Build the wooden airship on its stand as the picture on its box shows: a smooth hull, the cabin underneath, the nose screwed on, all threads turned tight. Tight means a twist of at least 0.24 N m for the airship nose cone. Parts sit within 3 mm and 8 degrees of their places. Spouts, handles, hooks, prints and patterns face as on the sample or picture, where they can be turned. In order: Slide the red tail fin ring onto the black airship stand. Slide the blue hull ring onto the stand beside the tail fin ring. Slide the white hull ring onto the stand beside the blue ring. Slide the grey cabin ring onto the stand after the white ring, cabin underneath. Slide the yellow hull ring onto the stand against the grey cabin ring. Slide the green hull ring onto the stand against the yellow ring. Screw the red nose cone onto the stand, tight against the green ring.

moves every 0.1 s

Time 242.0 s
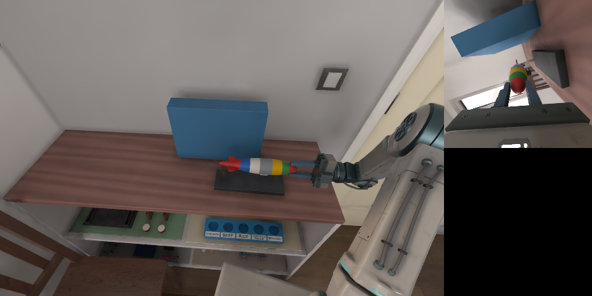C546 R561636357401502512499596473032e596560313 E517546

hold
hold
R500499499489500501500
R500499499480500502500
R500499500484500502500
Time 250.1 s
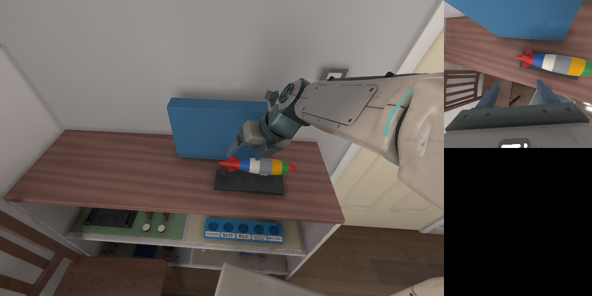C546 R519606344460589523591536520080e549521250 E517546

done
